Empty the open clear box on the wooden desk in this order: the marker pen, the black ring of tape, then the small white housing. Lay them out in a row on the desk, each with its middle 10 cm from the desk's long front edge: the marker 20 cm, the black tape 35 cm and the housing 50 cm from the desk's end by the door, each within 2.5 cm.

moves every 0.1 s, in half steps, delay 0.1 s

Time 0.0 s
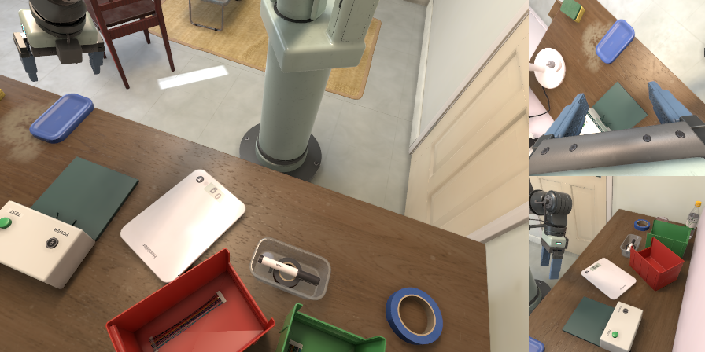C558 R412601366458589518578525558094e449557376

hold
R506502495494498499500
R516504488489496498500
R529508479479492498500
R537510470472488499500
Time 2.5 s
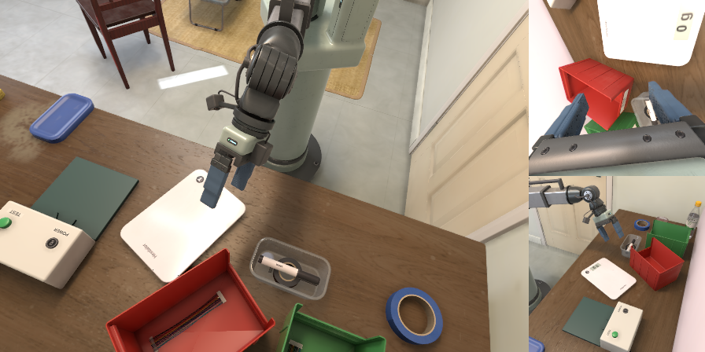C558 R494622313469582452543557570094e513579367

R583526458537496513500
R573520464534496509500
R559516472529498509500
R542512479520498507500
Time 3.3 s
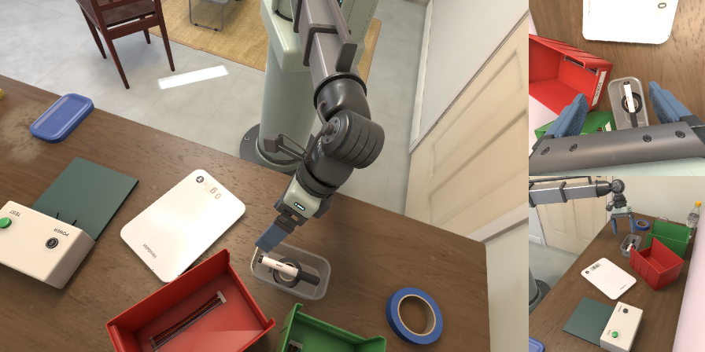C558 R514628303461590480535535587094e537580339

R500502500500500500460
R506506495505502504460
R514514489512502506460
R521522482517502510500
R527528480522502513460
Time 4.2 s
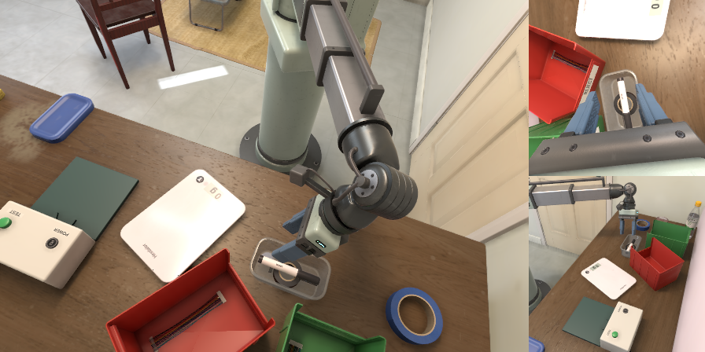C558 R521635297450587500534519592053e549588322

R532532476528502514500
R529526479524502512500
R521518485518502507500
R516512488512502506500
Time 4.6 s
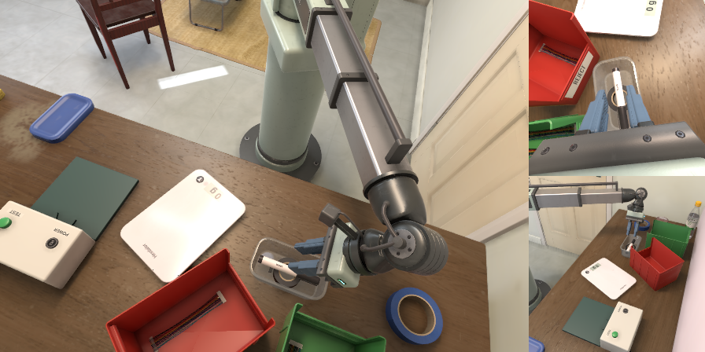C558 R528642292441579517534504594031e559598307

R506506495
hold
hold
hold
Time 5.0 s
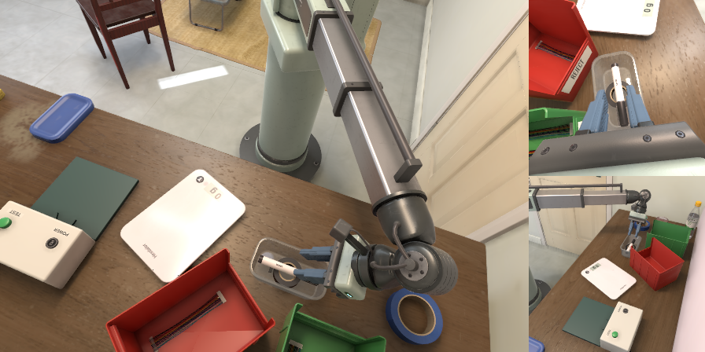C558 R530644291439576522534500594031e562600303

R492516503
R486534505
R480548507502498499500
R480548507
R482542506500498500500
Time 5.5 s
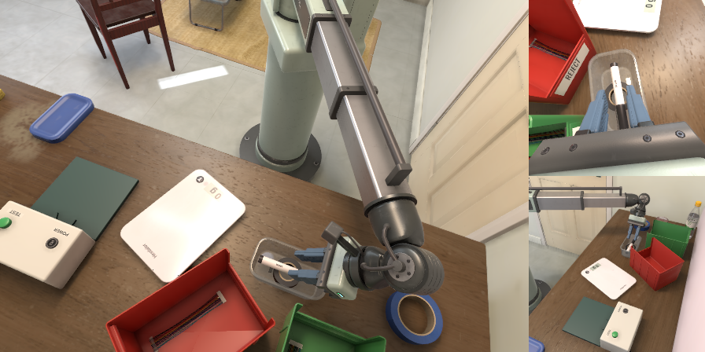C558 R528649291440577522534500594031e560605304

R488532504
R491524504
R492518503
R494512502
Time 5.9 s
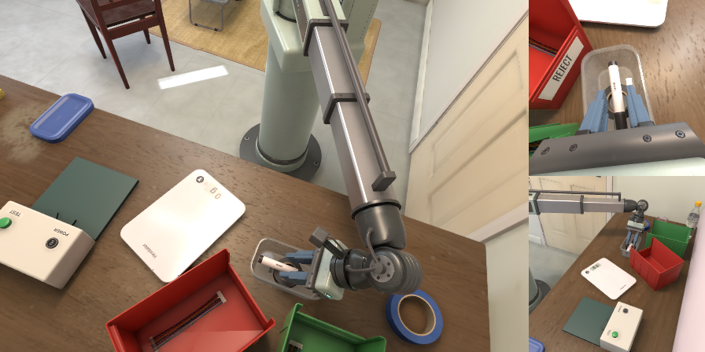C558 R525657292439577521533500594031e557612305

hold
hold
R500500500500500500494
hold
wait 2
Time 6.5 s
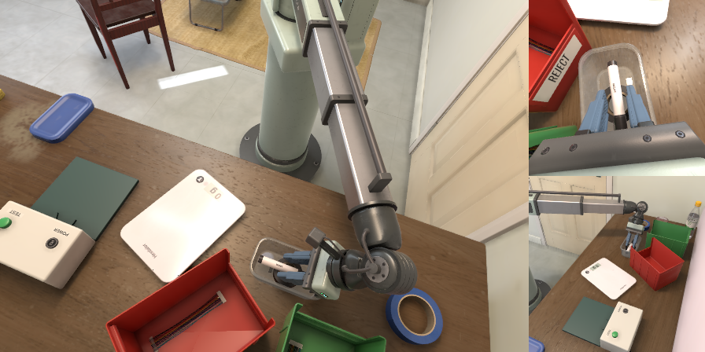C558 R524658293439577521533500594031e557613305

R500500500500500500494
R500500500500500500494
R500500500500500500494
R500500500500500500494
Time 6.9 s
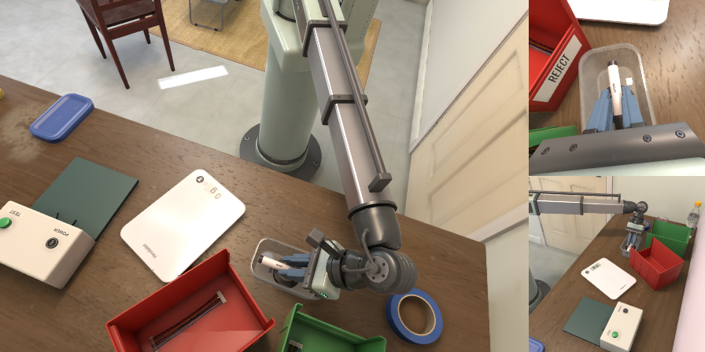C558 R524658293439577521533500594019e557613305

R500500500500500500494
hold
R500492500500500500494
R500476500
R500460500
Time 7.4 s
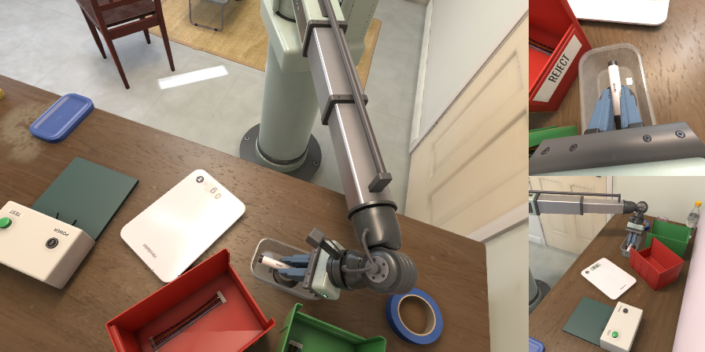C558 R524658293439577521533500594016e557613305

R500450500
R500450500
R500460500
R500474500
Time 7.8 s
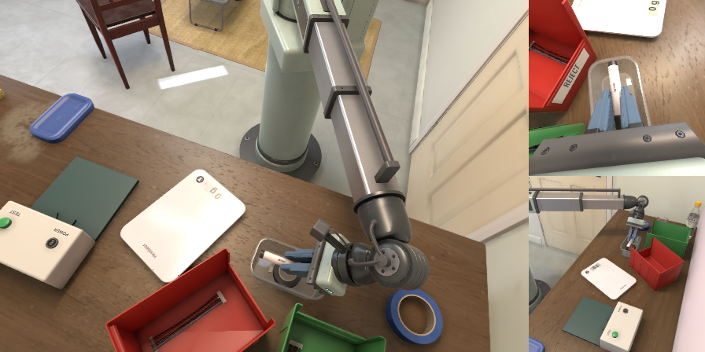C558 R524648293439577521533500594016e557605305

hold
hold
hold
R508500501500492500500
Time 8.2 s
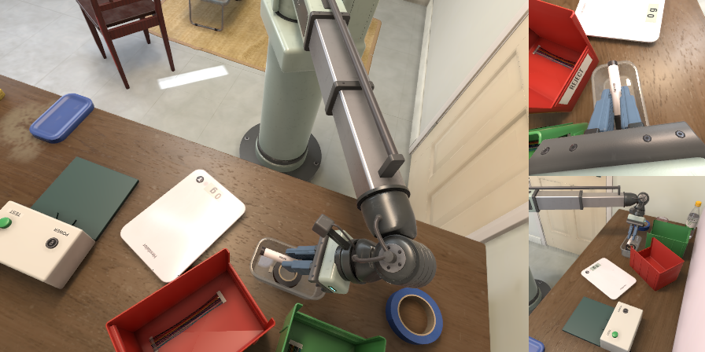C558 R524645293439577521533500594016e557602305

R522500503500482500500
R536500505500472500500
R545500507500466500500
R549500509500462500500
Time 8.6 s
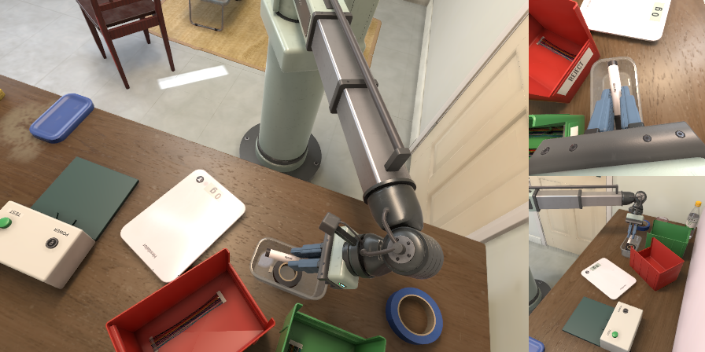C558 R528645293437577515522500597016e561602310

R553500508500460500500
R553500508500460500500
R553500508500460500500
R556500508500458500500
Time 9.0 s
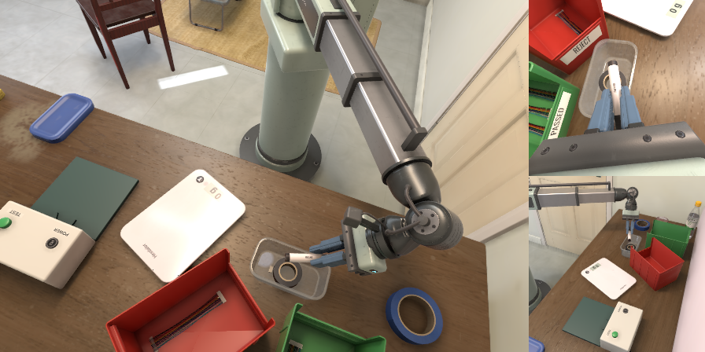C558 R539645295436576497495500600016e571602321

R556500508499458498500
R556500508499460498500
R556500508500458500500
R559500509500458500500
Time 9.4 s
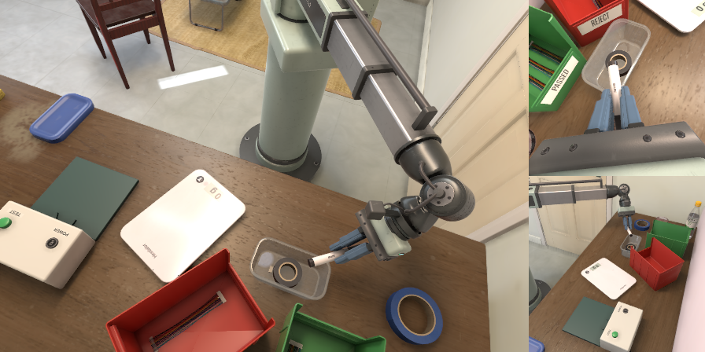C558 R550645296440577478466500594016e579602333

R556502508500460500500
R556502508500460500500
R554504510500460500500
R554506510499458498500
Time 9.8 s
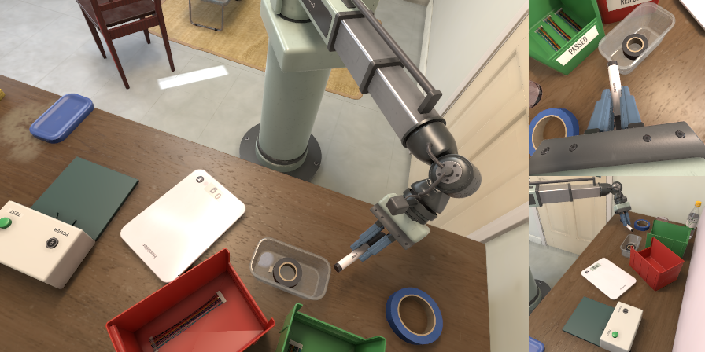C558 R562645298448576462441500581016e585602344

R554510510499458498500
R553512508500460500500
R554514510500460500500
R552518509500460500500
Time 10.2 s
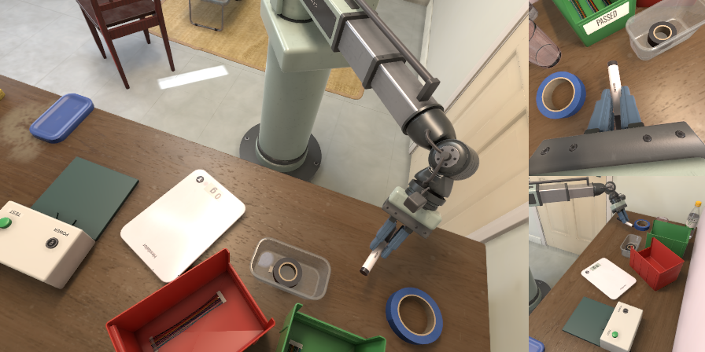C558 R573647300461576448420500560016e588604353

R550520510500458500500
R549526509502458499500
R546530508502460499500
R544534509500460500500
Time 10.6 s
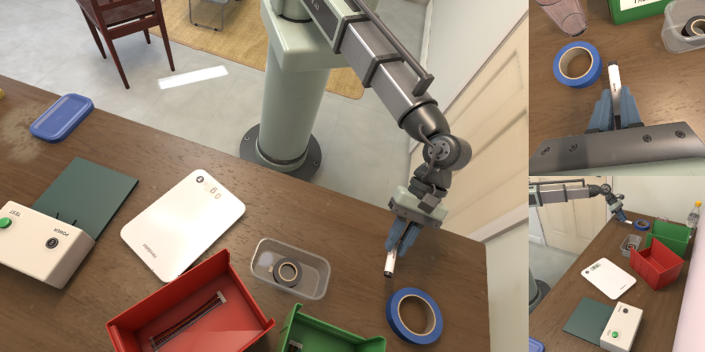C558 R583651302478577440406500534016e588607360

R544532509499460498500
R538528507499464498500
R529524506500472500500
R521522505500480500500
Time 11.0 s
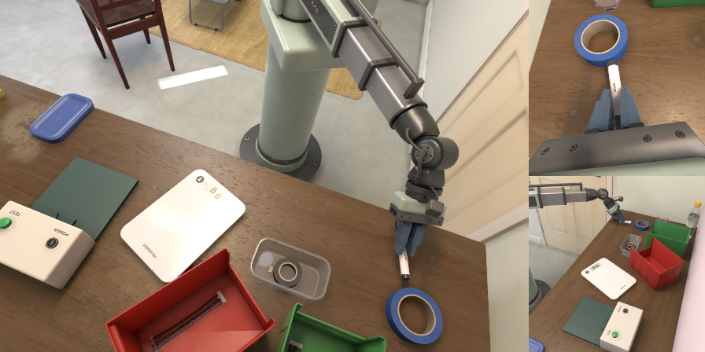C558 R592658303495576436400500508016e587613364

R515518504500486500500
R510520503502490499500
R504520502502496499515
R501514502500498500500
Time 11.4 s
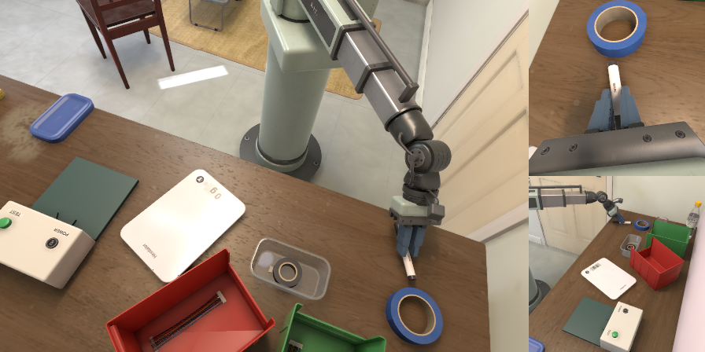C558 R596662304503576436400500496016e586617365

R500506500
hold
hold
hold
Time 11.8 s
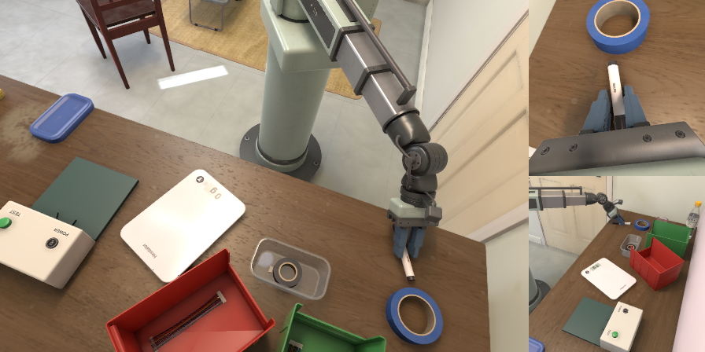C558 R596664304503576436400500495029e586618365

hold
hold
R500478500
R494456499502502499540
R466444495504508499540
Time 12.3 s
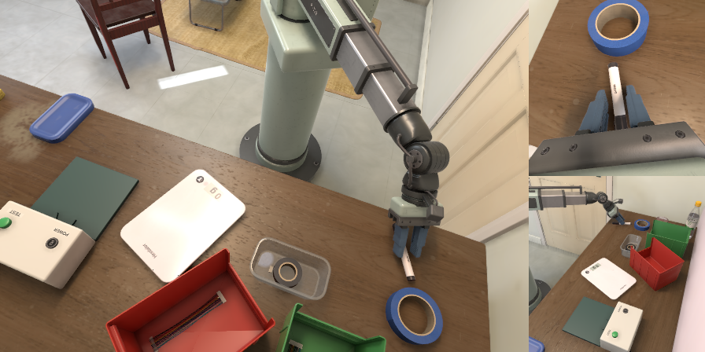C558 R596661304503576436400500495031e586617365

R434442492507514500540
R409446488510518500539
R399452485510520500500
R391464481510520500500
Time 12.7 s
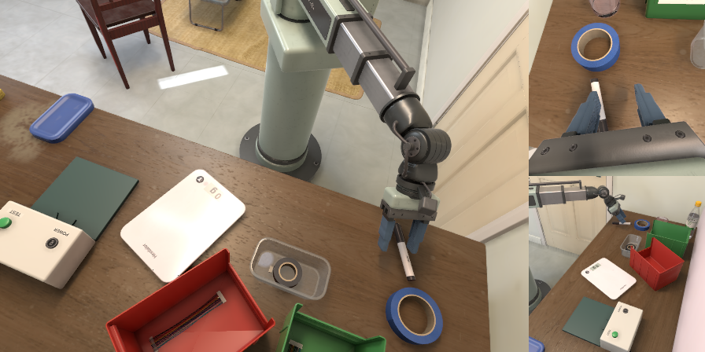C558 R582650302497580440400501505059e579606362

R390474482510520500500
R388486483510518500500
R384494484510518500500
R385502483509516498500
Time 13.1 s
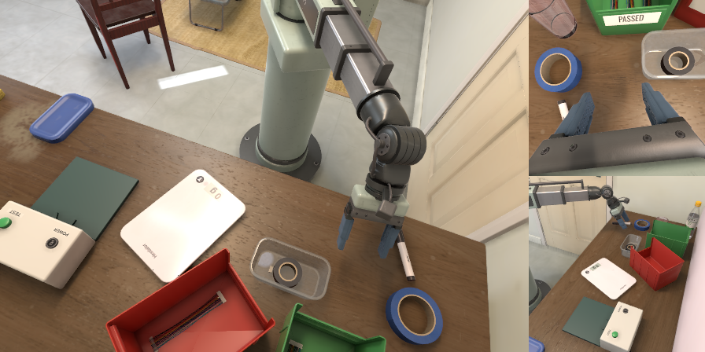C558 R559645299490584447402500518075e563598355

R388504483509516498500
R394504484507516500500
R405502486507514500500
R427502489504510499500
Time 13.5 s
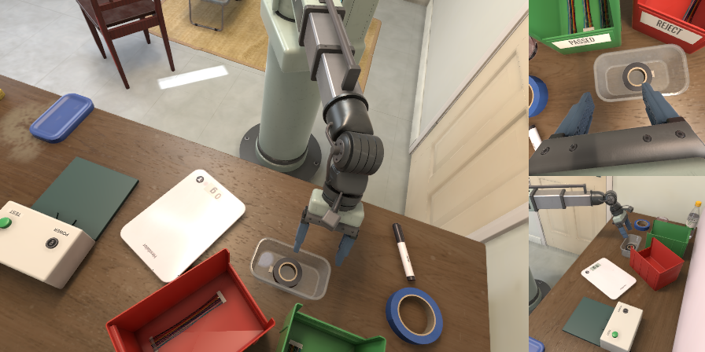C558 R537646296486587453404500529075e546597348

R450502492504508499500
R475502496
hold
hold
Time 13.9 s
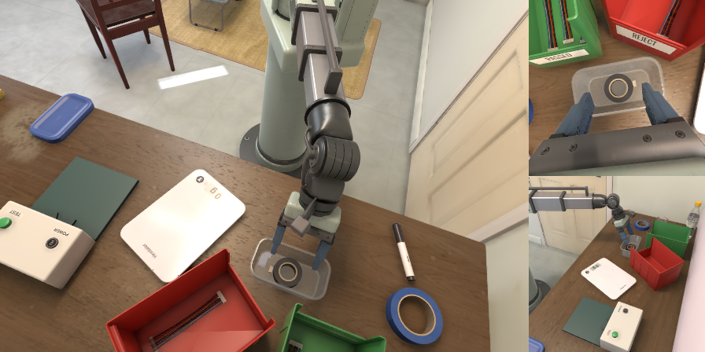C558 R527646294484588456406500533075e537597345

hold
R499518496
R497536490
R494552485
R493556483
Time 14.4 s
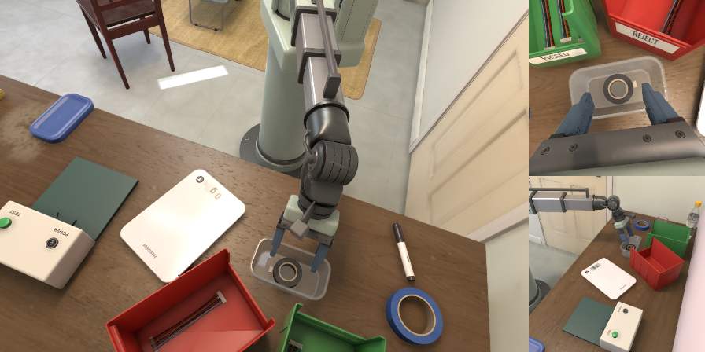C558 R527649294484588456406500533075e536600344

R495550486
R497534490
R498526494
R498522494
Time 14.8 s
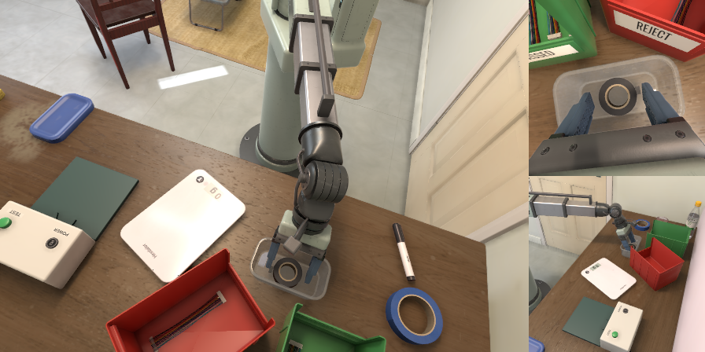C558 R526659291484588456406500533075e535608341

R499514496
hold
hold
R500500500500500500494
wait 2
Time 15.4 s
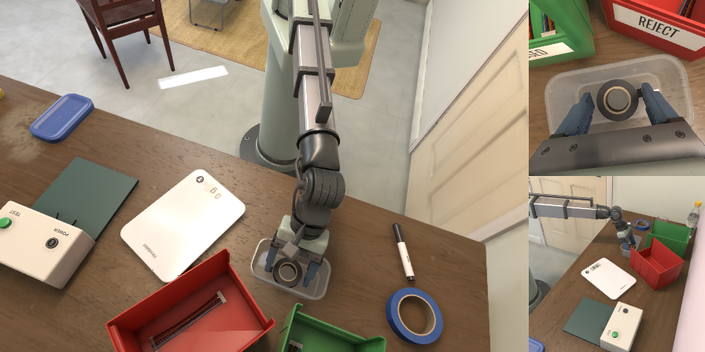C558 R526662290484588456406500533075e535611340

hold
R500500500500500500494
hold
R500500500500500500494
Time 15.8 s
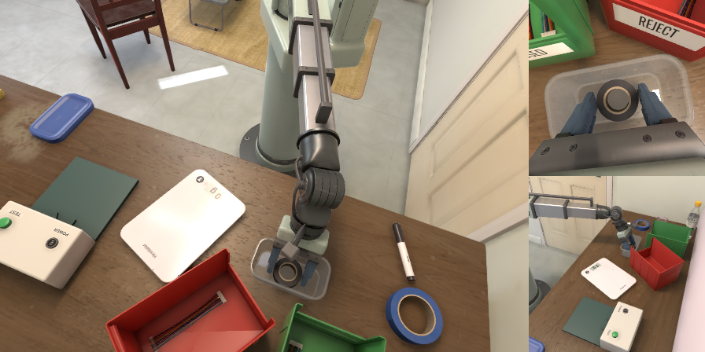C558 R526662290484588456406500533063e535611340

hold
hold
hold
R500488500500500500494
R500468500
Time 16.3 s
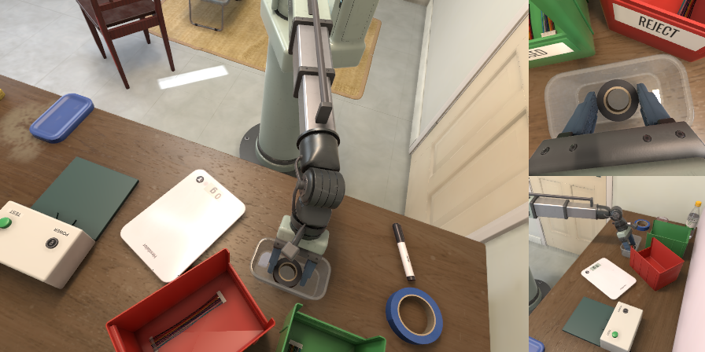C558 R526662290484588456406500533061e535611340

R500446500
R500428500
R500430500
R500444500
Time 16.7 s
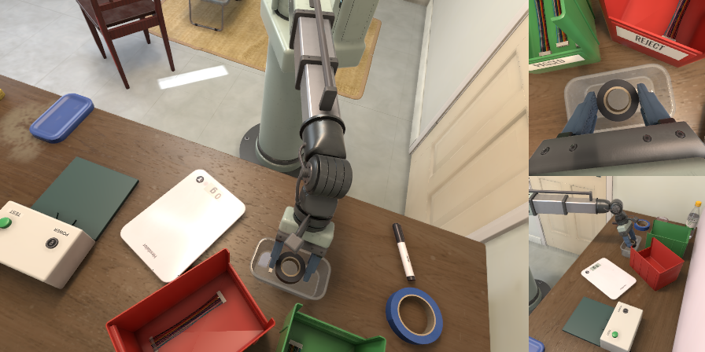C558 R526651290484588456406500533062e535602340

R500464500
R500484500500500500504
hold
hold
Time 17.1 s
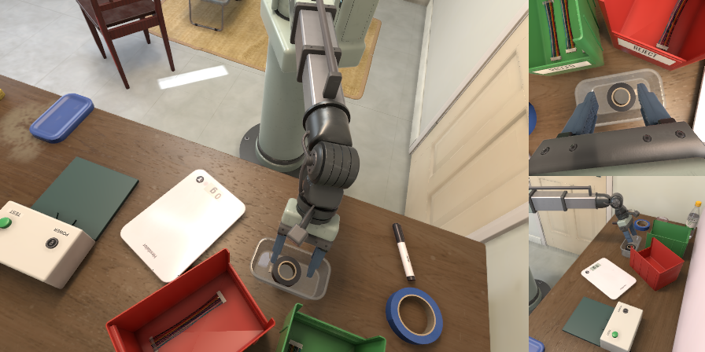C558 R526644290484588456406500533060e535595340

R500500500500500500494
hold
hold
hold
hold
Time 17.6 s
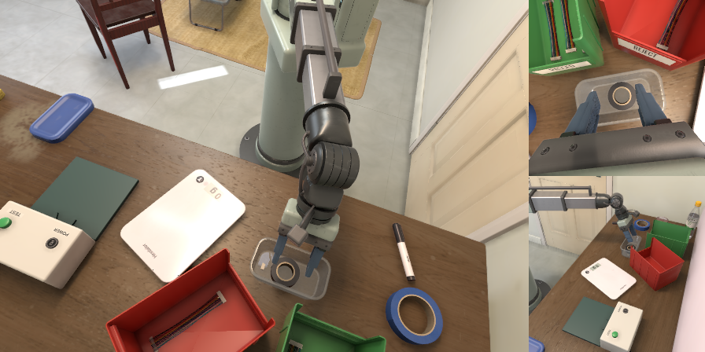C558 R526644290484588456406500533056e535595340

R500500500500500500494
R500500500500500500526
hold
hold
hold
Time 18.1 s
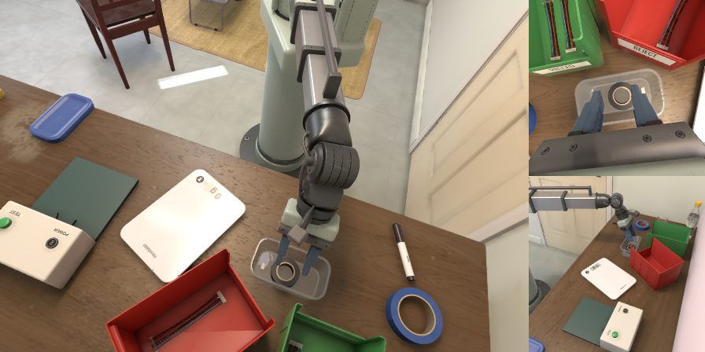C558 R526644290484588456406500533044e535595340

hold
hold
hold
hold
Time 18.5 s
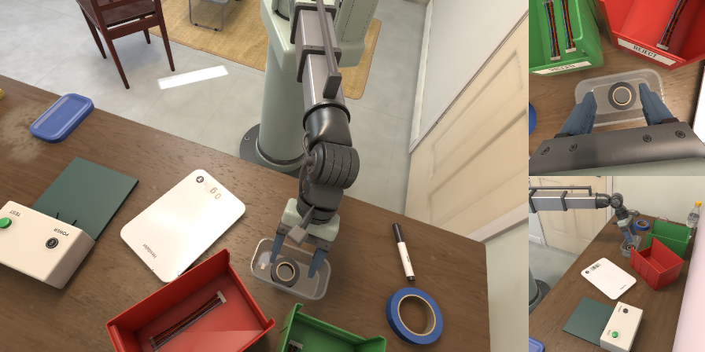C558 R526644290484588456406500533071e535595340

hold
hold
R498520501
R497540502
R497558502
